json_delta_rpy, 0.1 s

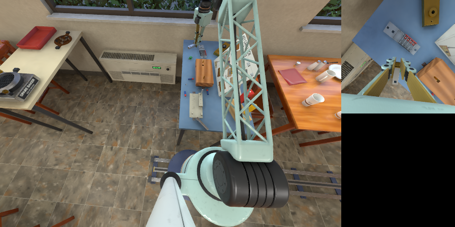R 1103 33 126, 1 0 -100, -81 -59 -1, 17. Base. Camera 41 214 793, 43 3 -90, 6 -100 0

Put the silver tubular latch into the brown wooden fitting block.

{"arm": {"position": {"x": -13.9, "y": 7.3, "z": 0.2}, "rotation": {"roll": 0.0, "pitch": -0.1, "yaw": 9.2}, "grip": 0.05}}
